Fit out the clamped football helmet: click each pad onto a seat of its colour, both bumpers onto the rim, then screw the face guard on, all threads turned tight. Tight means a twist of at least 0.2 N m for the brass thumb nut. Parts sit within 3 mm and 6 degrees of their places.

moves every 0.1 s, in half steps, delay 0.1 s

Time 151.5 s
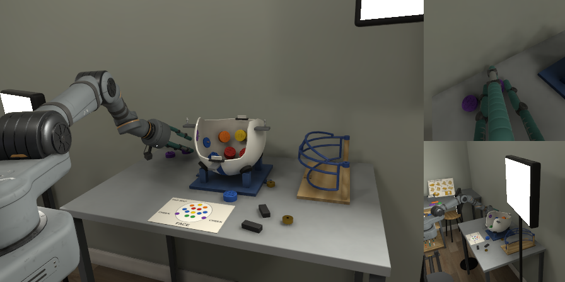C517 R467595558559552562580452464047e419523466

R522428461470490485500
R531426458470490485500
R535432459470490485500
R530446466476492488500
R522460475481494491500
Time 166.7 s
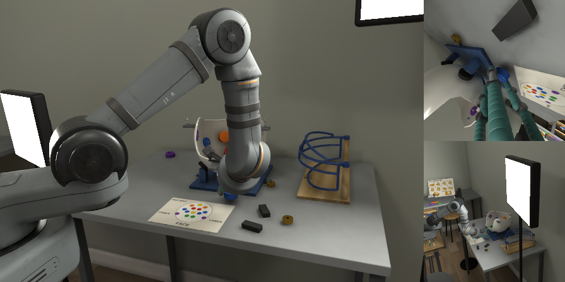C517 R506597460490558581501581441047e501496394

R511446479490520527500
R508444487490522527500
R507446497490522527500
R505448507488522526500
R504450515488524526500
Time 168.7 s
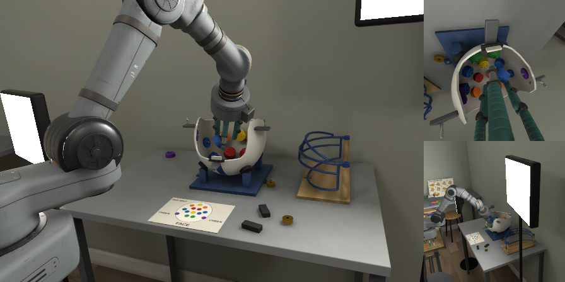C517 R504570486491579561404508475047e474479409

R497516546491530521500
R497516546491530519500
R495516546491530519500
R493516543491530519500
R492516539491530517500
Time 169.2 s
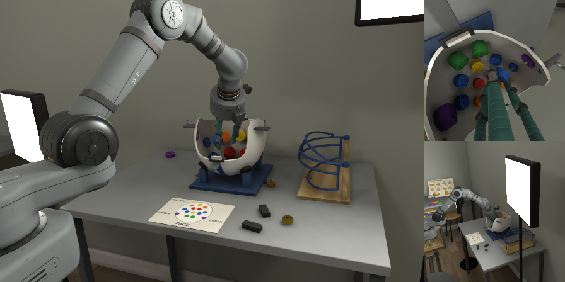C517 R503574499491583555401487503047e473486421

R489514535492528515500
R488512528492524513500
R489508519494518511500
R488506512497512508500
R493504505497506504500
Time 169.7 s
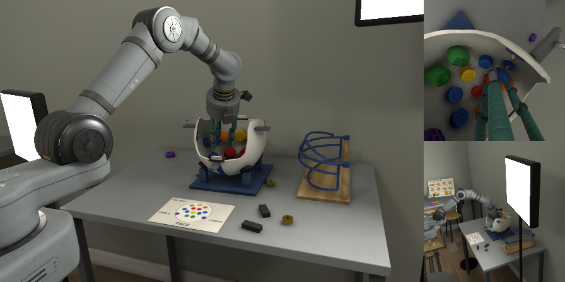C517 R500578508491586550407475527047e471491429

hold
hold
hold
R495500505
R489502508
R487504508
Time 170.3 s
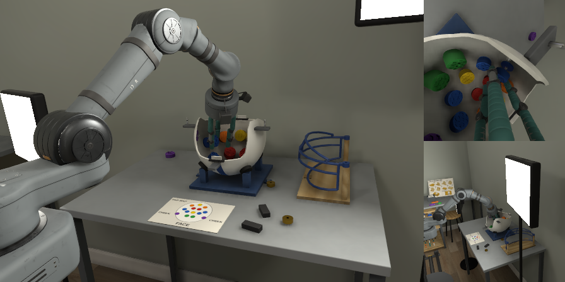C517 R499578509491586550408473530047e470492430

R491504507
R493502505
R493502505
R491502505
R491502505
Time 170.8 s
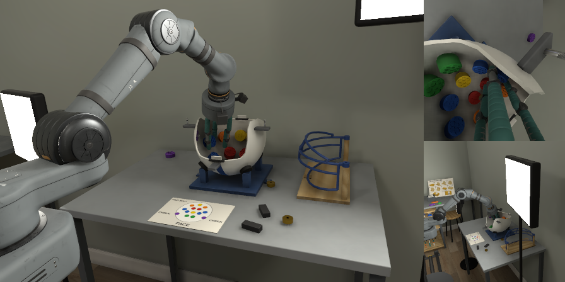C517 R497579510491586550408474530047e469492432

hold
hold
R487504506502498502490
R476508512501496504500
R465512519
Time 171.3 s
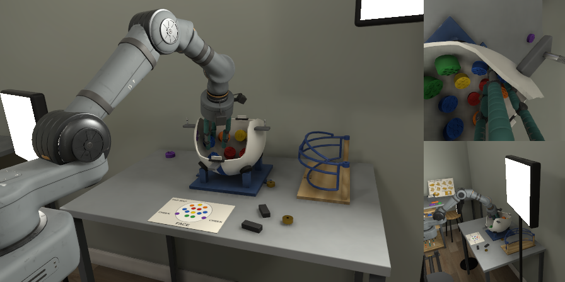C517 R496580511491586550408473530047e468492432

R454514523499494504500
R454516523
R458514522
R474510514497496504500
R487504506498498502507
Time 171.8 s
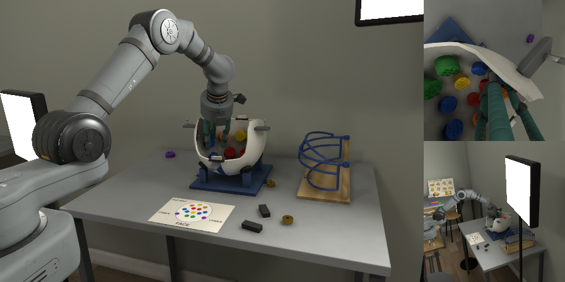C517 R496580511491586551408473529046e468492432

R495502503500500502500
R500498500500500502500
R500498500
hold
hold
R498498502500500500510
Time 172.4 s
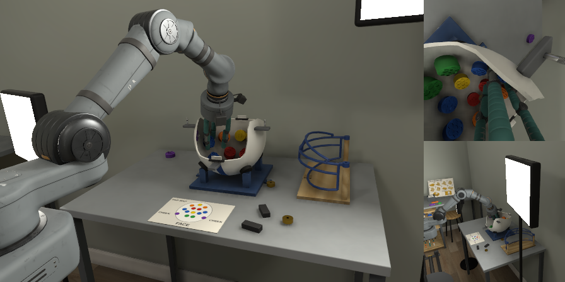C517 R496580511491586550408473529047e468492432

R498498500500500500509
R503494496
R508490489
R515480482500500500500
R516474478501496496500
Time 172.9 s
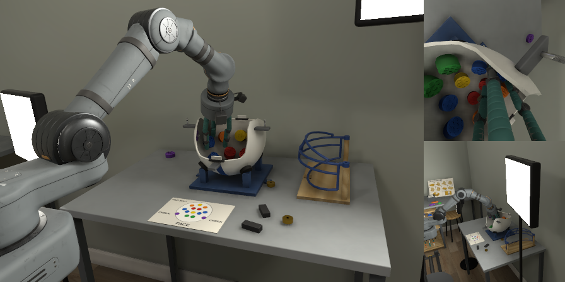C517 R496578510491586551408473529056e468491431

R513470482502488490500
R510468485504482484500
R510460489505476481500
R507452493503472478505
R503450496504472476500
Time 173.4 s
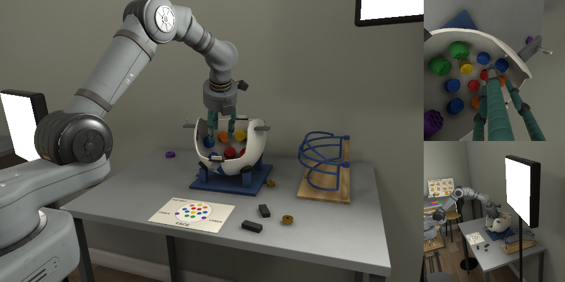C517 R500569505494585552403483516056e468486425

R498452500504472476500
R491452505504472476500
R487454508504472476500
R480458511504474476500
R478460511504474476500
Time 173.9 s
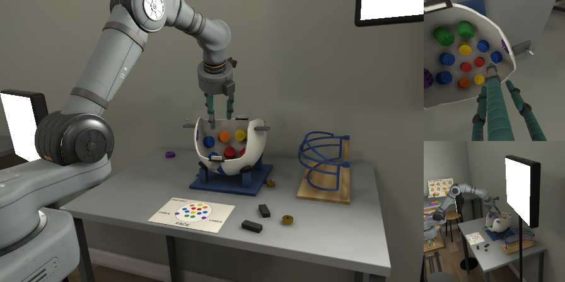C517 R499557506499584554400504492061e463480421

R476462512502472474500
R478464513502474474500
R476466514502474476500
R473468516500474476500
R471470518500474474500
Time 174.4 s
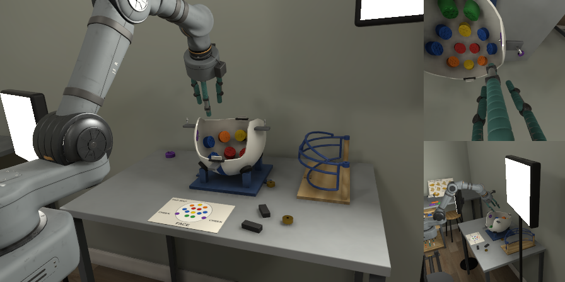C517 R493546509505582556410528467061e456476419

R471472518500474474500
R471474516500474474500
R473476516500474474500
R471480518500474476500
R471482518500476476500
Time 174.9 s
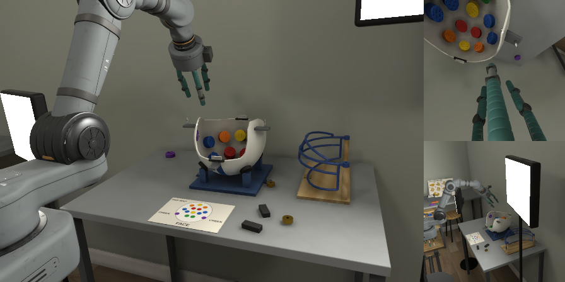C517 R486538514511581558430548447061e448474419

R471482518498476473500
R469486517498476473500
R471488520498476473500
R473490520498476473500e483498503
R473492520496476471500e485498504
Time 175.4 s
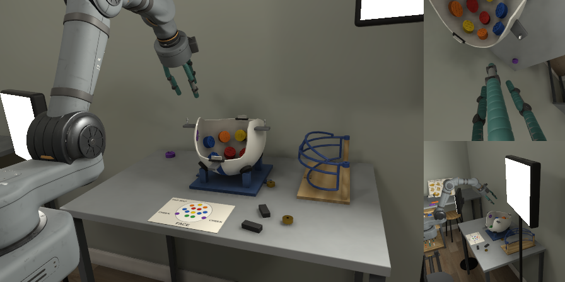C517 R477534519517578560462562431061e442473420

R473496518496476471500e481500505
R471498520496476473500
R471500520496478473500
R471502520496478473500
R473504520494476473500
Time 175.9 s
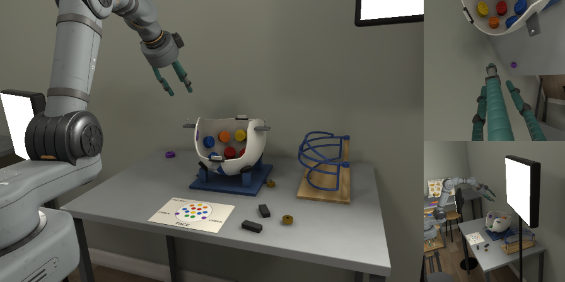C517 R469533525524575562496564423061e437473422

R472508522494476471500
R472512522494478471500
R470516522494480473500
R472516522494480473500
R474518522492478470500
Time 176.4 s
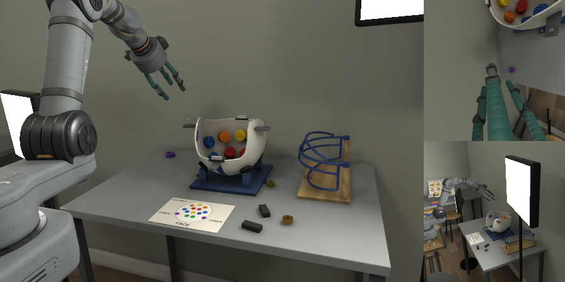C517 R462535530529572563527557423061e430474426

R476522523492478470500
R476528525492480470500
R476530525492480470500
R474532526492480470500
R476536525492480472500
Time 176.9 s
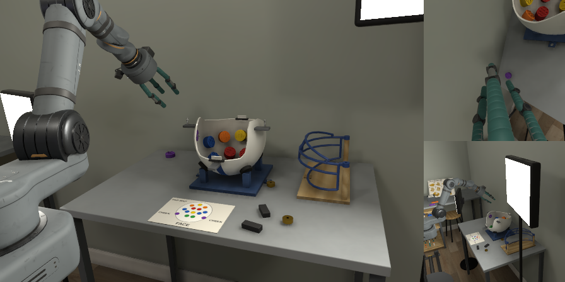C517 R455542537536567565559538428061e424476433

R478540525490480472500
R478544527490480470500
R479548529492480470500
R479552529492480470500
R483556530492480470500
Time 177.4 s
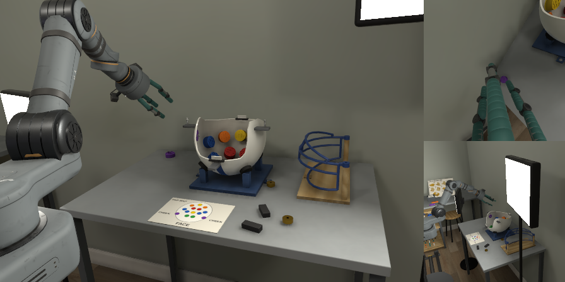C517 R448554545541562566579512440061e417483442

R483562530492480470500
R485568532490480470500
R489570533490480470500
R491574535492480470500
R496578536492480470500
